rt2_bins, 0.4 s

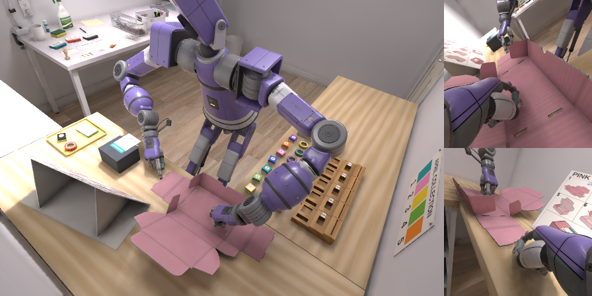R 313 -63 -5, 2 31 -95, 79 57 20, 0, tips 33 78 94, 24 106 123, 5 40 64, -10 38 59. L 383 310 15, 0 6 -100, -6 100 6, 0, tips 33 -78 94, 28 -109 121, 6 -40 64, -10 -38 58. Base. Camera 817 503 838, -63 -35 -69, -56 83 9

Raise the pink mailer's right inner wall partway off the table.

0 129 130 146 139 127 134 255 128 128 128 132 130 128 128 128 128 128 128 128 128 128 128 128 128 128 255 128 128 128 128 128 128 128 128 128 128 128 128 128 128 128
